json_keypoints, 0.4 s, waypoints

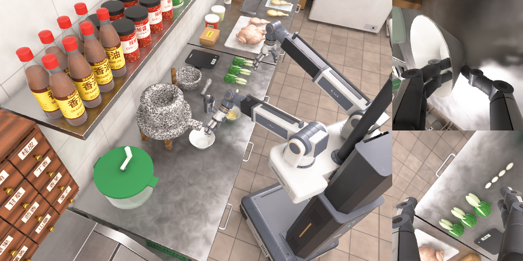R 664 -13 231, 0 0 -100, 0 100 0, 126, tips 0 -75 146, 12 74 147, -12 74 147. L 442 449 44, -27 65 -71, 27 -66 -70, 11, tips 0 14 144, 12 -15 146, -12 -14 146. Camera -446 923 1349, 57 -25 -79, -40 -92 1
{"right": {"points": [664.0, -13.2, 351.2, 663.7, -86.3, 231.3, 663.7, 59.8, 231.2], "thumb": [0.0, -74.9, 145.6], "index": [11.5, 73.6, 146.7], "middle": [-11.5, 73.6, 146.7]}, "left": {"points": [474.9, 371.1, 129.4, 446.2, 438.7, 33.2, 437.7, 459.2, 55.2], "thumb": [0.0, 13.7, 144.0], "index": [11.5, -15.1, 146.0], "middle": [-11.5, -14.3, 145.8]}}

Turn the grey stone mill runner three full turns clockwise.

{"right": {"points": [663.7, -13.1, 351.2, 663.6, -86.2, 231.3, 663.6, 59.9, 231.2]}, "left": {"points": [477.6, 365.3, 140.0, 449.9, 430.4, 41.2, 439.4, 455.9, 68.6], "thumb": [0.0, 19.0, 145.3], "index": [11.5, -18.1, 146.1], "middle": [-11.5, -18.1, 146.4]}}
